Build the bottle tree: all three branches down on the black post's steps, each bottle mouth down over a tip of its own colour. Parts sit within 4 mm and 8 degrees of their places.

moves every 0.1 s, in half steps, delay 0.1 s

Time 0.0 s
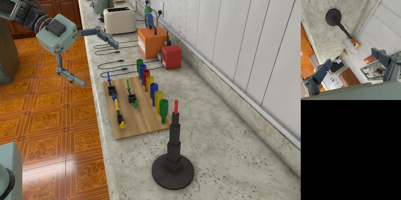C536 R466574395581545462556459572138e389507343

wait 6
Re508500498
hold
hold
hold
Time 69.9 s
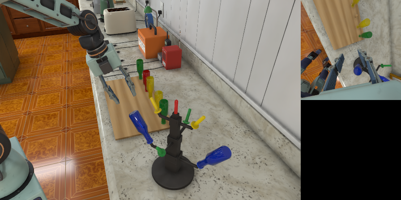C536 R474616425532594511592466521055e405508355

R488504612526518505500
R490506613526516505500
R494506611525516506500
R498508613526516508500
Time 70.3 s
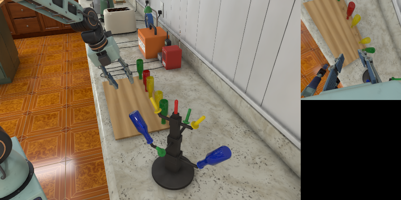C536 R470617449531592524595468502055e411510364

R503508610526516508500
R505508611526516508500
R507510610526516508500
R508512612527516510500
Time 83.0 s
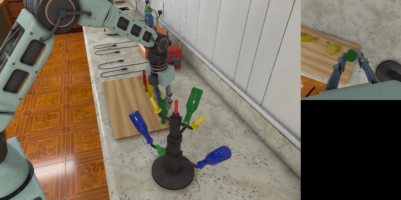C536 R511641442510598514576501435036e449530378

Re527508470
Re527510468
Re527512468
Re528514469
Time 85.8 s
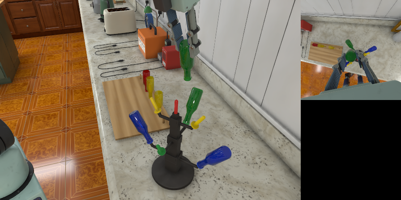C536 R521557385525592529562507422036e420510342

R450508404514514496500
R445520407514514496500
R443528413514512496500
R443540420514510496500e458502546
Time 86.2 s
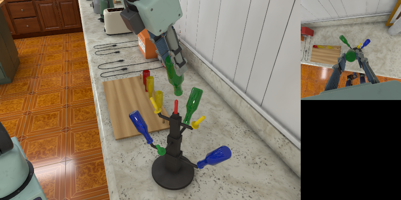C536 R509559362534587537554514417036e398508353

R444552426513510499500e472504547
R448568440512510500500e485504537
R454582453509508499500e492504521
R470584473504504500500e497502507
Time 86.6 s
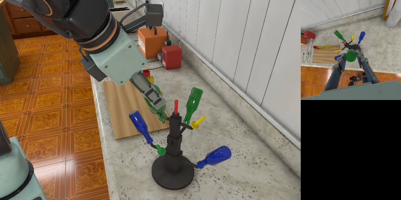C536 R499570348539582542549521415036e394508360

R486580492503502501500
R499564505
R504546511
R503524510
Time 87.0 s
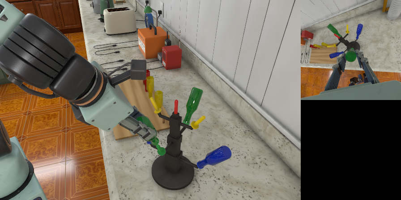C536 R495586346540580544547524415036e394508360

hold
R500500500
hold
hold
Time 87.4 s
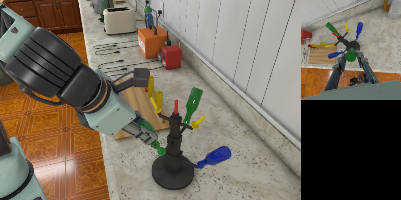C536 R495590347540580544547523415036e394508359

hold
R503508505
R508518509497500499500
R510524513
R510526513
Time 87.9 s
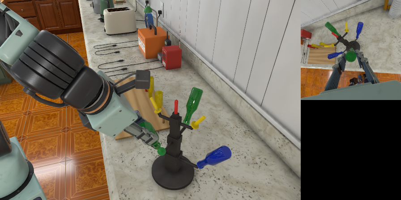C536 R496592348540581543547523415036e395508358

R510538517
R511548519502500499500
R506544510505500497500
R498532497510500494500
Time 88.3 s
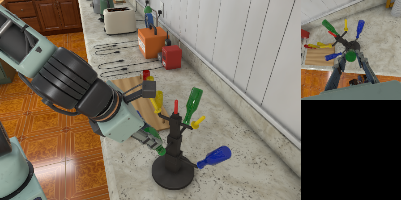C536 R498600351540581543547523415036e397508355

hold
R498504497
hold
hold
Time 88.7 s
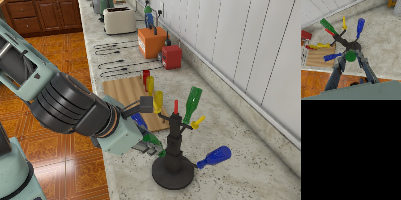C536 R498604351542577547547525416036e399507352

hold
R501502502500500500518
hold
hold
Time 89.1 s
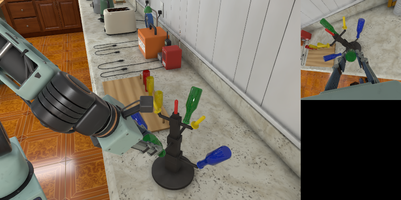C536 R498604351542578547547525416042e399507352

R500500500
hold
hold
R498494497
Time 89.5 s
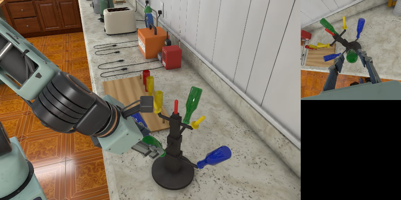C536 R498604351542578547547525416055e399507352

R491478489
R485456483
R488428488e479504538
R500412504
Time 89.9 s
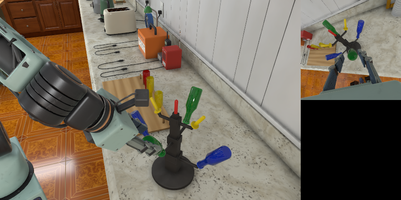C536 R496597348543577547547525416055e397508355

R520416537
R535432567
R545454587
R549472599
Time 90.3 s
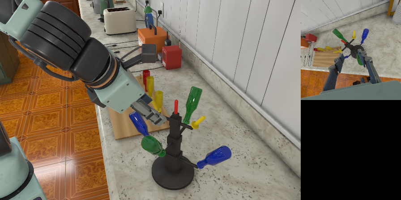C536 R502580361542578546547525416055e393509361

R546488601e511498498
R543500603499500498500
R538510603496498498500
R533518606493498497500
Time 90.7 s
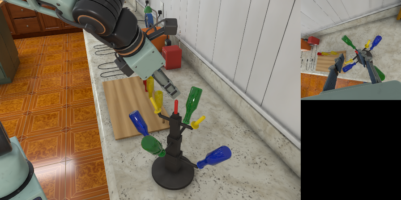C536 R511579380542579546548524415055e395508360

R528526606491496496500
R523532605491496496500
R517538604491496496500
R511544601491496496500
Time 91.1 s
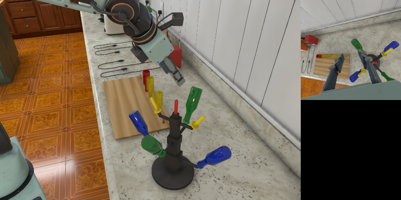C536 R516586405541582540550516415055e407508349

R505548602491494496500
R497556604492494498500
R488564598492496498500
R480568591491496496500
